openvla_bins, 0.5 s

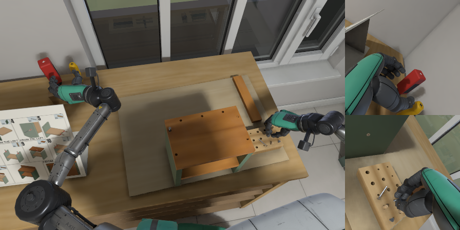R 374 70 889, -1 51 86, -74 -58 34, 0, tips 15 38 124, 24 53 125, 6 55 125, -10 40 65, -21 39 58. L -376 -135 822, -46 -62 64, 88 -40 24, 54, tips 15 -12 124, 21 -81 126, 4 -82 126, -13 -82 122, -28 -84 110. Base. Camera 880, 1 -50 -87

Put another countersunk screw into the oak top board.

125 112 99 128 128 128 0 128 128 128 128 128 128 128 128 128 128 128 128 128 128 128 128 128 128 128 128 128 144 128 128 128 128 128 128 128 128 128 128 128 128 128 128 128 128 128 128
